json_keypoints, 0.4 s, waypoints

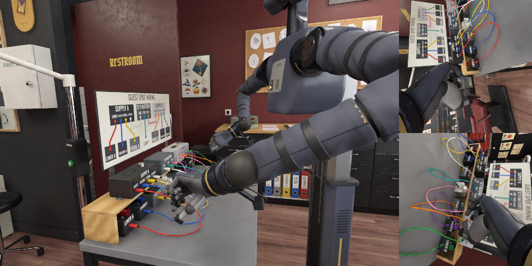R 344 -297 156, 54 -49 -68, 67 75 0, 6, tips 17 32 106, 18 63 108, 6 43 74, -10 40 66, -22 39 60. L 489 339 162, 72 13 -68, -24 97 -7, 7, tips 18 -31 106, 18 -63 108, 6 -43 74, -10 -40 66, -22 -39 59. Base. Camera 420 817 435, -1 -99 -16, -100 1 -3
{"right": {"points": [278.6, -238.3, 237.8, 335.2, -306.7, 155.9, 352.8, -287.0, 155.9], "thumb": [17.4, 31.6, 105.9], "index": [17.9, 62.8, 107.6], "middle": [6.5, 43.2, 74.2], "ring": [-10.0, 40.0, 66.1], "little": [-21.6, 39.2, 59.9]}, "left": {"points": [402.7, 323.6, 243.3, 486.2, 352.2, 160.8, 492.7, 325.5, 162.7], "thumb": [18.0, -30.9, 106.1], "index": [17.6, -63.4, 108.3], "middle": [6.3, -43.4, 74.0], "ring": [-10.2, -39.7, 66.1], "little": [-21.5, -39.4, 59.3]}, "base": [0.0, 0.0, 0.000]}

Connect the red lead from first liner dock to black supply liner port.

{"right": {"points": [224.5, -304.4, 242.8, 280.3, -372.8, 160.5, 299.1, -354.3, 162.2], "thumb": [17.3, 31.5, 105.9], "index": [17.9, 62.7, 107.5], "middle": [6.4, 43.3, 74.4], "little": [-21.3, 38.9, 59.6]}, "left": {"points": [402.4, 324.0, 243.1, 485.9, 352.4, 160.6, 492.3, 326.0, 162.5], "thumb": [17.9, -30.5, 106.3], "index": [17.3, -63.1, 108.1], "middle": [6.3, -43.5, 74.2], "ring": [-10.2, -39.7, 66.3], "little": [-21.3, -39.4, 59.3]}, "base": [0.1, 0.0, 0.000]}
